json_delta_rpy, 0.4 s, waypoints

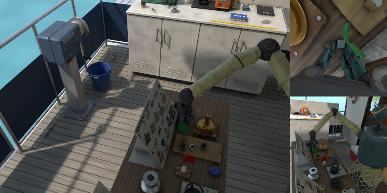R 750 -306 838, 0 0 -100, 89 47 0, 30. Camera 654 686 1960, 24 -70 -68, -95 -32 0

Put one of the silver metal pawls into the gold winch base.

{"arm": {"position": {"x": 0.0, "y": -0.1, "z": 0.8}, "rotation": {"roll": 0.0, "pitch": -0.1, "yaw": -0.3}, "grip": 0.00}}
